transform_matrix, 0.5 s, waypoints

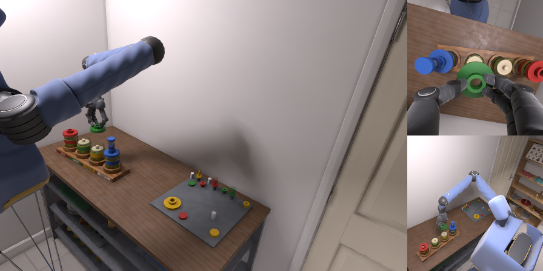R 637 86 283, 0 2 -100, 1 100 2, 31, tips 0 -27 176, 15 26 177, -15 26 177. Base. Camera -346 -1066 951, 82 38 -44, 46 -88 10
matrix: -1.000 0.013 -0.002 0.637 0.013 1.000 0.023 0.086 0.003 0.023 -1.000 0.283; gripper: 0.031; thumb: 0.000 -0.027 0.176; index: 0.015 0.026 0.177; middle: -0.015 0.026 0.177
base: 0.000 0.000 0.000

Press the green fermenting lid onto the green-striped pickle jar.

matrix: -1.000 0.013 0.002 0.628 0.013 0.999 0.030 0.199 -0.001 0.030 -1.000 0.232; gripper: 0.016; thumb: 0.000 -0.011 0.170; index: 0.015 0.014 0.173; middle: -0.015 0.012 0.173
